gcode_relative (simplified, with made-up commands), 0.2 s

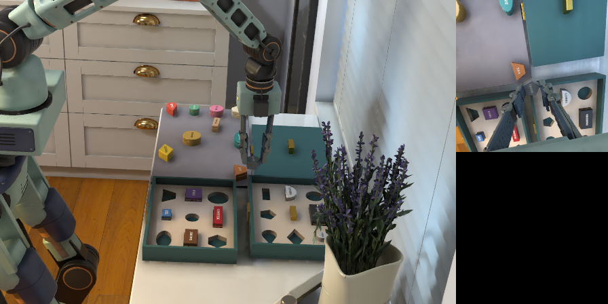R 560 99 96, 1 1 -100, 99 13 1, 33. Base. Camera 466 -1461 1015, 2 86 -51, 100 1 5

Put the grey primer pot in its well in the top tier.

G91 G1 X10.1 Y-45.3 Z0.2 A-0.4 B0.4 C-2.2 S29.2
